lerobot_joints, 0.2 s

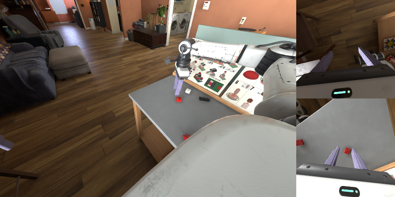R joints 107 78 -110 90 -87 86 -39, 430 -497 106, 0 0 -100, 78 -62 0, 49. L joints 97 46 -90 80 94 -95 28, 536 299 165, 0 0 -100, -12 -99 0, 106. Torso joints 320. Base. Head -37 44. Camera 136 -50 514, 58 -44 -69, -60 -80 0
{"right_j1.pos": 106.8, "right_j2.pos": 77.6, "right_j3.pos": -110.1, "right_j4.pos": 90.4, "right_j5.pos": -86.5, "right_j6.pos": 86.4, "right_j7.pos": -39.5, "right_grip.pos": 39, "left_j1.pos": 97.1, "left_j2.pos": 46.0, "left_j3.pos": -90.4, "left_j4.pos": 80.0, "left_j5.pos": 94.0, "left_j6.pos": -95.4, "left_j7.pos": 27.5, "left_grip.pos": 83, "t1.pos": 320.5, "forward.pos": 0.0, "left.pos": 0.0, "turn_left.pos": 0.0, "pan.pos": -37.2, "tilt.pos": 43.6}

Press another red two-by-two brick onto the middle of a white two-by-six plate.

{"right_j1.pos": 102.9, "right_j2.pos": 79.1, "right_j3.pos": -111.2, "right_j4.pos": 87.6, "right_j5.pos": -87.3, "right_j6.pos": 81.6, "right_j7.pos": -40.2, "right_grip.pos": 39, "left_j1.pos": 97.1, "left_j2.pos": 46.1, "left_j3.pos": -90.4, "left_j4.pos": 80.0, "left_j5.pos": 94.0, "left_j6.pos": -95.4, "left_j7.pos": 27.5, "left_grip.pos": 83, "t1.pos": 320.5, "forward.pos": -0.2, "left.pos": 0.0, "turn_left.pos": 0.0, "pan.pos": -37.1, "tilt.pos": 43.6}
